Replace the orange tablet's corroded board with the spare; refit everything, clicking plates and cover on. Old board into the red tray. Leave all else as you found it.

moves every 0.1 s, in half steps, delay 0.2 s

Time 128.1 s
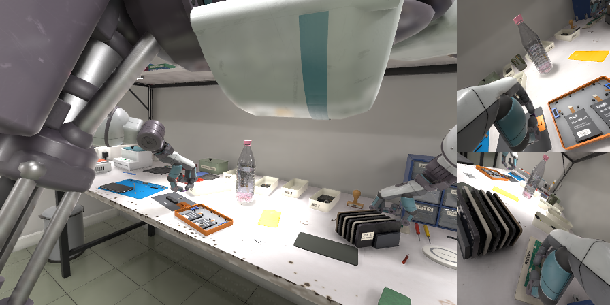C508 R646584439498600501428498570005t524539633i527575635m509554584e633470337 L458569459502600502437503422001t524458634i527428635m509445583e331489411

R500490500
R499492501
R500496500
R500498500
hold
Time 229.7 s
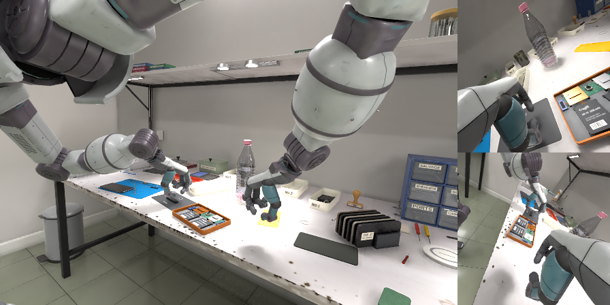C508 R524568404498600502443497582010t524536634i526580636m509554593e541433307 L449577468504600504437505422008t524462633i526421636m509446593e325553477

L482528510
L494522503
L500514500
hold
hold
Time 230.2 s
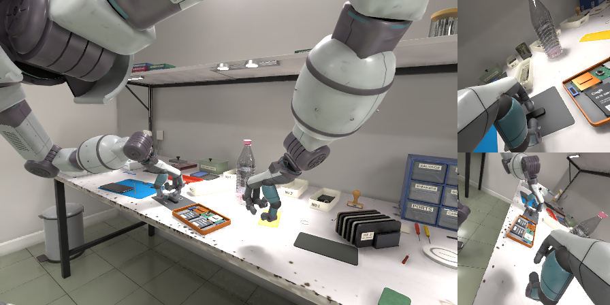C508 R524568404498600502443498582010t524536634i526580636m509554593e541432307 L441582472502600502437503422008t524462633i526421636m509446593e313550477

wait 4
L503502506
L504506513
L506508520
L506510523500498500500
L504512516
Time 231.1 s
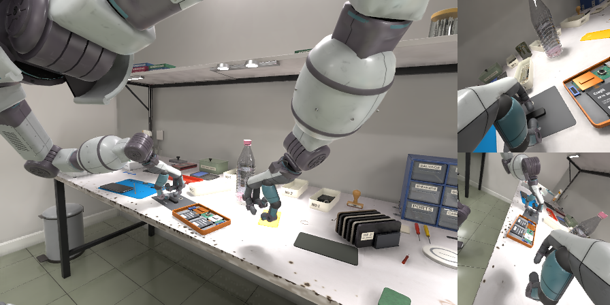C508 R524568404498600502443498582010t524536634i526580636m509554593e541432307 L442582473502600502437503422008t524462633i526421636m509446593e313550477

L503514506
L501514501500500500500
L500514500
L500514500
L500514500e497498500
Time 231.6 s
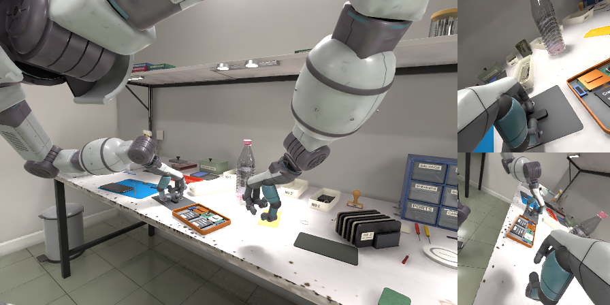C508 R524568404498600502443498582010t524536634i526580636m509554593e541432307 L443586476502600502438503422008t524462633i526421636m509446593e313551476

hold
hold
Lt500500501i499500501
hold
hold
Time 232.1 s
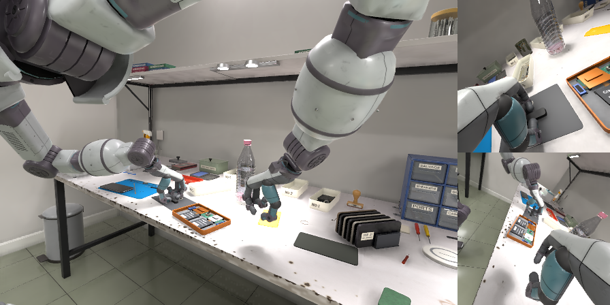C508 R524568404498600502443498582010t524536634i526580636m509554593e541432307 L443587476502600502438503422008t524462633i526422635m509446593e313550476

L499506499
L499504499
L500502500
L500500500i500501501
Li500505500
hold
Li501505500
Li501505500
Li500502500
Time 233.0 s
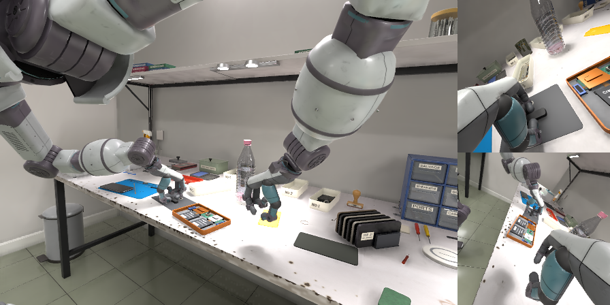C508 R524568404498600502443498582010t524536634i526580636m509554593e541432307 L443587476502600502438503422006t524462634i527425635m509446593e313550476

Lt500497499i500502499m500500499
Lt501493497i501504497m500500496
Lt501491496i501506496
Li501506497m500500496
L499498501t501492497i501507497m500500496
L499494501m500500496
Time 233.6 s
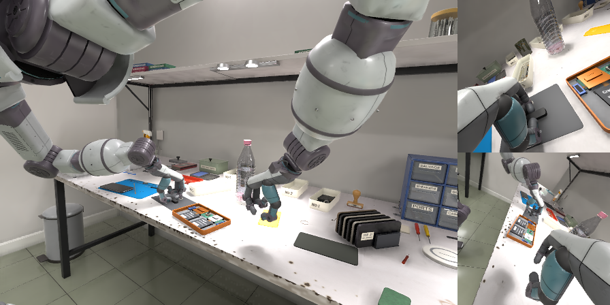C508 R524568404498600502443498582010t524536634i526580636m509554593e541432307 L443587476502600502438503422004t524461633i527428635m509446590e313550476

L500486500m500500496
L500476500m500500496
L503466497
L513456487m500500496
L524454473e544500513
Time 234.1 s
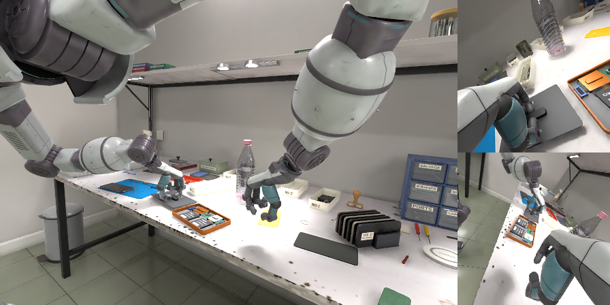C508 R524568404498600502443498582010t524536634i526580636m509554593e541432307 L443583476502600502438503422003t524460633i527428635m509446583e313550477

L538468456e561510504
L551486443501500499500m500499498e572522493
L555498436e578530482
L555500436e578528479
L555498436501500499500e579524477
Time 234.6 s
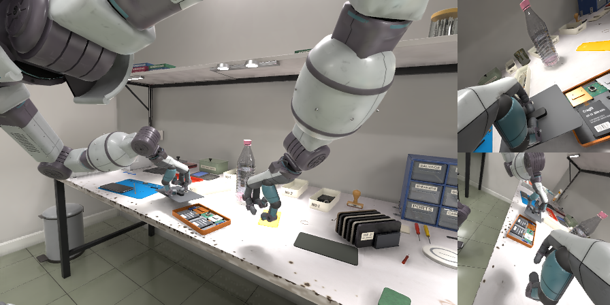C508 R524568404498600502443498582010t524536634i526580636m509554593e541432307 L452576466503600502438504422003t524460633i527428635m509445580e325552478

L555500436e578522476
L555500436501500499500e576522475
L555498436501500499500e575518470
L554500438e574516469
L551502441501500499500e568514469
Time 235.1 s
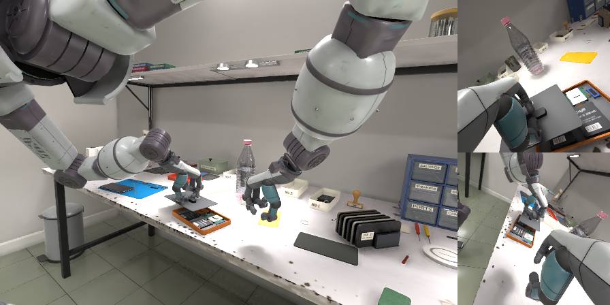C508 R524568404498600502443498582010t524536634i526580636m509554593e541432307 L466576450504600503438505422003t524460633i527428635m509445579e346558472

L540514455501500499500e547512473
L525522472e523510480
L510524487
L501516496
L499508501
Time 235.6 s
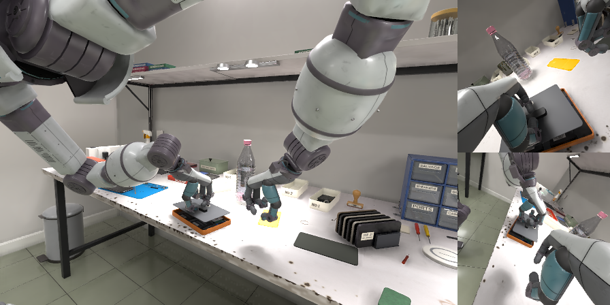C508 R524568404498600502443498582010t524536634i526580636m509554593e541432307 L477579438504600504438506422003t524460633i527428635m509445579e360562465

hold
hold
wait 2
Lt500493498i501508496
hold
hold
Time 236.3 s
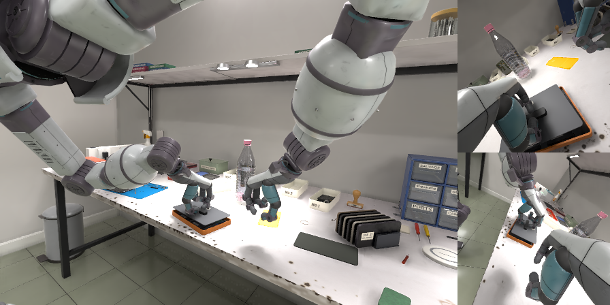C508 R524568404498600502443498582010t524536634i526580636m509554593e541432307 L476581438505600504438506422003t524460633i527428635m509445579e359563464

L503502494501502499500
L503504489501506499500
L503508489
L501510493499504499500
L499510496
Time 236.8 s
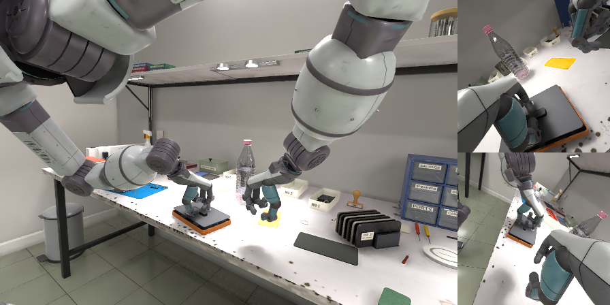C508 R524568404498600502443498582010t524536634i526580636m509554593e541432307 L477581437505600505436507423003t524460633i527428635m509445579e359563464

L499508499
hold
L500504500
hold
hold
hold
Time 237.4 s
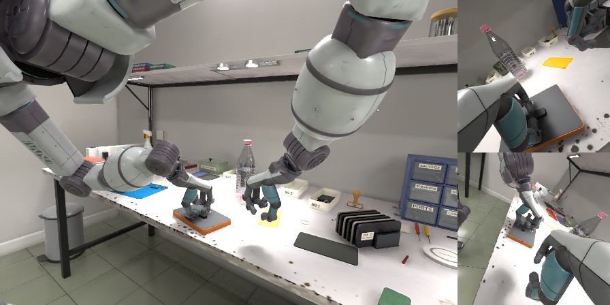C508 R524568404498600502443498582010t524536634i526580636m509554593e541432307 L477583436506600504435507424003t524460633i527428635m509445579e358563463

hold
hold
L500500500
L500498500
hold
L500502500
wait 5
L500506500
L500510500
L500516500
L500522500e496500501
L499526501
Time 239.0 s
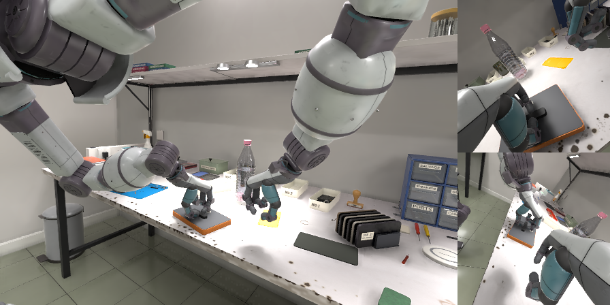C508 R524568404498600502443498582010t524536634i526580636m509554593e541432307 L477583436506600504435507424003t524460633i527428635m509445579e358563463

L500530503501500501500
L500534500
L500536500
L499530501
L500524503
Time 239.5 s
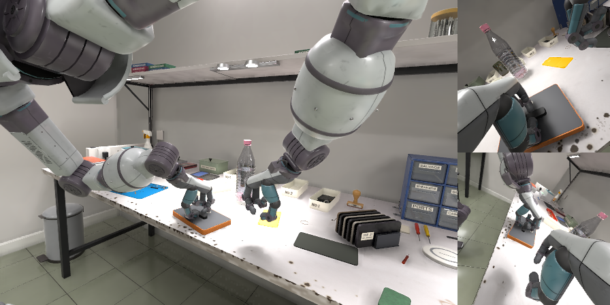C508 R524568404499600502443498582010t524536634i526580636m509554593e541432307 L477584436507600504436508424004t524460631i527427634m509445579e358563464

L500516503
L500508500
L500504500
L500500500
L499498501
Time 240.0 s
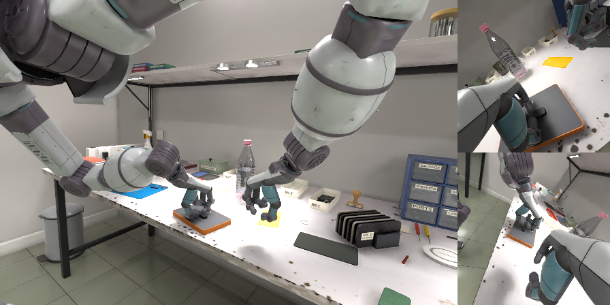C508 R524568404498600502443498582010t524536634i526580636m509554593e541433307 L477584436506600504435507424003t524460632i527427635m509445579e358563463

L499496501
L500494500
L500494500
L500494500
hold
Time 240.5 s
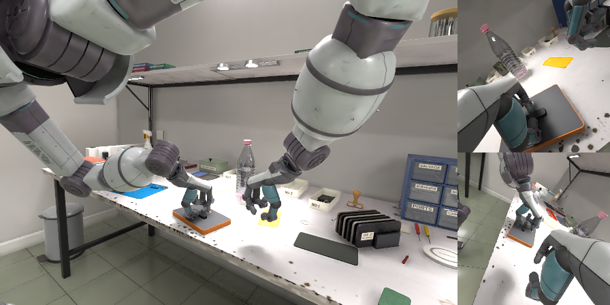C508 R524568404498600502443498582010t524536634i526580636m509554593e541432307 L477583436506600505435507424003t524460633i527428636m509445579e358563463

hold
hold
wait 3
L501500499t501492496
L501502499
L500504500e501496504
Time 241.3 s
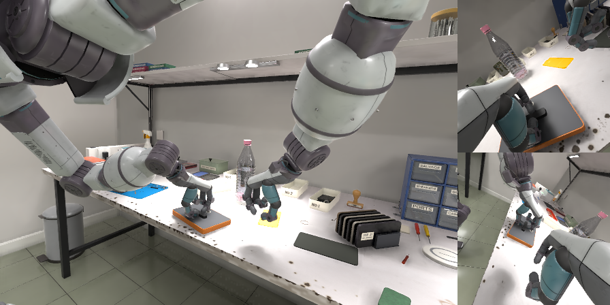C508 R524568404498600502443498582010t524536634i526580636m509554593e541432307 L477583436506600505435507424003t524460633i527428636m509445579e358563463

L499504501t501494497i501506497
Lt500498499i500502499
Lt500501500i500499500
L500502500
Lt500501500i500499500
Lt500501500i500499500
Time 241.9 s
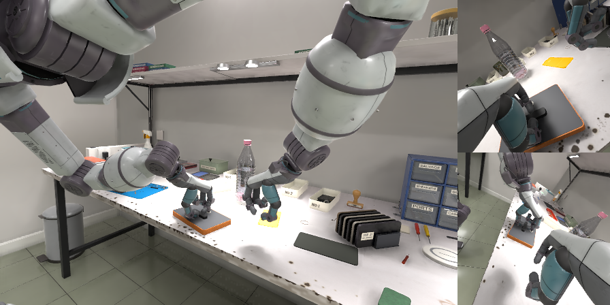C508 R524568404498600502443498582010t524536634i526580636m509554593e541432307 L477583436506600505435507424005t524461633i527426636m509445579e358563464

Lt500504500i500497500
Lt500506501i499493500m500501504
Lt500506501m500501508
Li499496500m500502509
L500500500t500505501i499498500m500500508
L499494499t500509501i499495499m500500506
L499484499t500513502i499492500m500499504
